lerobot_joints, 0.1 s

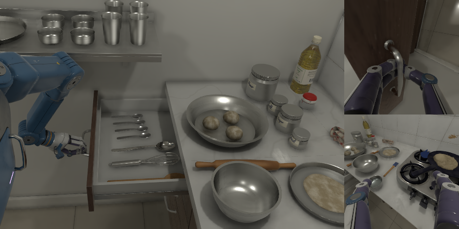R joints 152 36 117 108 -21 -80, 634 -233 440, 74 47 -49, 57 -82 7, 126, tips 0 -75 146, 12 74 147, -12 74 147. L joints 56 58 84 -44 81 3, 241 609 24, 75 24 -62, -64 0 -77, 0, tips 0 2 143, 12 -1 144, -12 -4 145. Torso joints 833. Camera 377 -431 967, 16 79 -59, 99 -14 8
{"right_j1.pos": 151.9, "right_j2.pos": 36.0, "right_j3.pos": 117.2, "right_j4.pos": 108.5, "right_j5.pos": -21.2, "right_j6.pos": -79.8, "right_grip.pos": 100, "right_thumb_x.pos": 0.0, "right_thumb_y.pos": -74.9, "right_thumb_z.pos": 145.6, "right_index_x.pos": 11.5, "right_index_y.pos": 73.7, "right_index_z.pos": 146.7, "right_middle_x.pos": -11.5, "right_middle_y.pos": 73.7, "right_middle_z.pos": 146.7, "left_j1.pos": 55.8, "left_j2.pos": 57.7, "left_j3.pos": 83.9, "left_j4.pos": -44.3, "left_j5.pos": 81.3, "left_j6.pos": 3.3, "left_grip.pos": 0, "left_thumb_x.pos": 0.0, "left_thumb_y.pos": 2.4, "left_thumb_z.pos": 142.9, "left_index_x.pos": 11.5, "left_index_y.pos": -1.3, "left_index_z.pos": 143.6, "left_middle_x.pos": -11.5, "left_middle_y.pos": -3.6, "left_middle_z.pos": 144.9, "t1.pos": 833.0}

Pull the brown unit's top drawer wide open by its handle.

{"right_j1.pos": 152.0, "right_j2.pos": 37.0, "right_j3.pos": 117.4, "right_j4.pos": 107.9, "right_j5.pos": -20.8, "right_j6.pos": -80.0, "right_grip.pos": 100, "right_thumb_x.pos": 0.0, "right_thumb_y.pos": -74.9, "right_thumb_z.pos": 145.6, "right_index_x.pos": 11.5, "right_index_y.pos": 73.6, "right_index_z.pos": 146.8, "right_middle_x.pos": -11.5, "right_middle_y.pos": 73.6, "right_middle_z.pos": 146.8, "left_j1.pos": 49.3, "left_j2.pos": 57.4, "left_j3.pos": 84.1, "left_j4.pos": -43.1, "left_j5.pos": 88.0, "left_j6.pos": 4.6, "left_grip.pos": 0, "left_thumb_x.pos": 0.0, "left_thumb_y.pos": -10.6, "left_thumb_z.pos": 135.9, "left_index_x.pos": 11.5, "left_index_y.pos": 7.7, "left_index_z.pos": 139.6, "left_middle_x.pos": -11.5, "left_middle_y.pos": 6.4, "left_middle_z.pos": 139.9, "t1.pos": 833.7}
